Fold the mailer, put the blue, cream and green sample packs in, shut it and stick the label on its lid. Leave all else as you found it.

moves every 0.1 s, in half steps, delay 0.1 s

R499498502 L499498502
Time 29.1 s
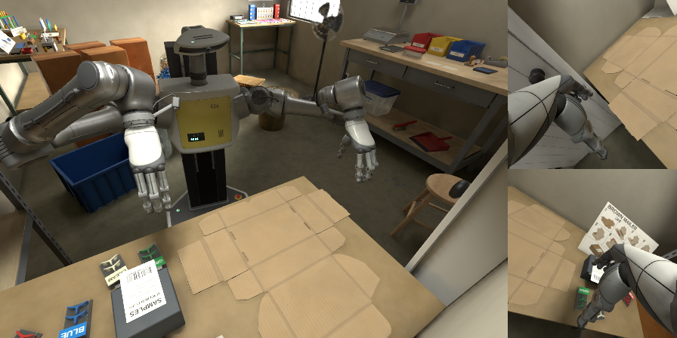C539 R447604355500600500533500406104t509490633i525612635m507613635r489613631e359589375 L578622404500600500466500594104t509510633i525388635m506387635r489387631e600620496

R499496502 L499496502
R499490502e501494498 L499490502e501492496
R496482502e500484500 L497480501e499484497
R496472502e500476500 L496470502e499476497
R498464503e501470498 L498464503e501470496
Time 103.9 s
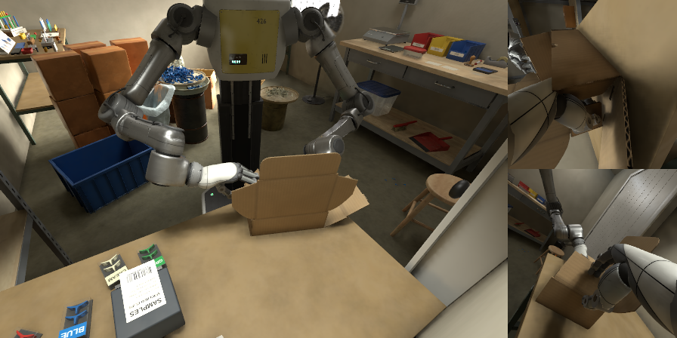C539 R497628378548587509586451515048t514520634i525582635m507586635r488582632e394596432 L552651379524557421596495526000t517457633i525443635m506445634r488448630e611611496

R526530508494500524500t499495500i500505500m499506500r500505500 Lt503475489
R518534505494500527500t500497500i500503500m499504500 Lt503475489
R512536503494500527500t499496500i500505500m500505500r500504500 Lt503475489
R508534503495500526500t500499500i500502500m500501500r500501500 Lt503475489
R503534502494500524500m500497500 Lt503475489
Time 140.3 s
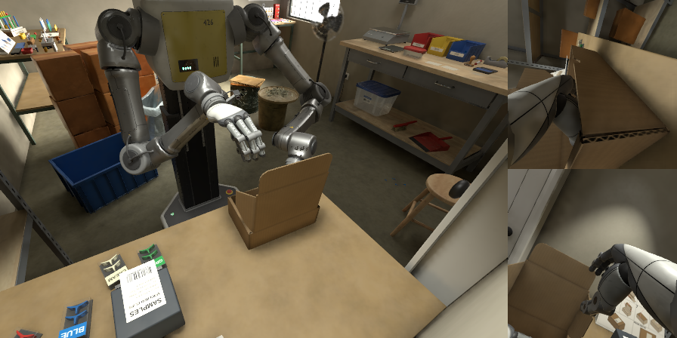C539 R504586369539575447533435432064t512511634i525591635m506591635r489592631e413623409 L527651378522578441590508543066t512490634i525408636m506408635r488407631e565605499

R554506469485508505500e530470462
R534524467493504503500e510488485
R514538478
R495536504498498499500
R478526533493498496500m500498500 Li507497500
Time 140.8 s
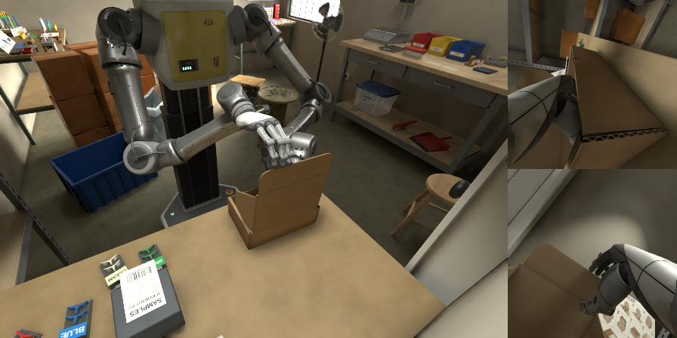C539 R514590362532570436532428438068t512511634i525595635m506595635r489592631e415620406 L527651378522578441590508543066t512490634i525408636m506408635r488407631e565605499

R470526550493500496500i500494500r500499500
R468528553495500497500i500492500m500492500e466526530
R469534551498500499500i499490500m500490500r500497500e464524529
R471540548i499489500m500489500r500496500e466524533
R473548545509500504500i499488501m500488501e471524536
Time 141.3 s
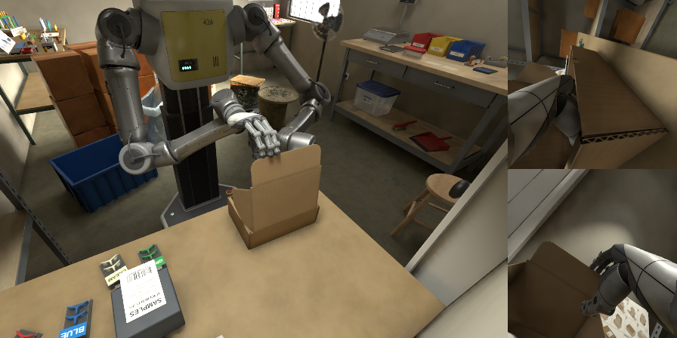C539 R507593377535562430528422445071t512510634i525597635m506597635r489594631e407627414 L527651378522578441590508544067t512490634i525407635m506408635r488407631e564605499

R475556538514500507500i500487501m500487501r500495500
R480556530523500513500i500488500m501488500e486514525
R483548522531500515500i500493500r500501500e505508515
R495542504534500517500i500497500e518502509
R512536474534500517500i499500500m500499500e530484476
